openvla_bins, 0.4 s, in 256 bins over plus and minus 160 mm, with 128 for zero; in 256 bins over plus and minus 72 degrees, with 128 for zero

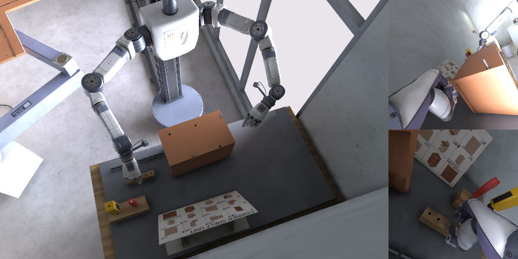R -285 235 1348, 0 42 91, 32 86 -40, 7, tips 17 31 106, 18 63 108, 7 43 74, -10 40 66, -21 39 59. L 254 -23 1329, -43 68 60, 53 -35 77, 0, tips 21 -44 80, 18 -48 125, 6 -44 74, -10 -40 66, -22 -38 59. Base. Camera 1412, 0 -43 -90

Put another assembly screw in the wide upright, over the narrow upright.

129 131 132 128 128 128 20 128 128 128 128 128 128 128 128 128 128 128 128 128 128 128 128 128 128 128 128 128 0 128 128 128 128 128 128 128 128 128 128 128 128 128 128 128 128 128 128
